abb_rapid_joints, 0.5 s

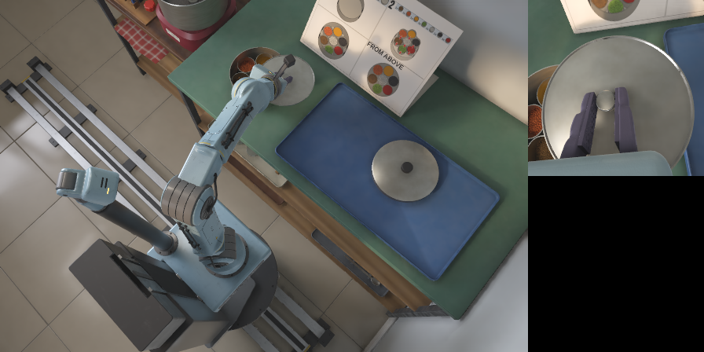R joints 42 -2 61 107 -33 28 -154, 543 139 114, 79 7 -60, 9 -100 1, 21. Torso joints 186. Base. Camera 54 -316 1166, 20 27 -94, 69 -73 -6
MoveAbsJ [42.3,-2.1,61.5,107.3,-32.6,28.0,-154.0], vmax, fine, tool0;
g_MoveTo 20.6;
Set_torso [186.1];
Set_base [0.0,0.0,0.0];

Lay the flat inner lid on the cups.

MoveAbsJ [40.3,-1.4,63.4,106.7,-35.1,28.8,-152.0], vmax, fine, tool0;
g_MoveTo 0.0;
Set_base [0.0,0.2,0.0];
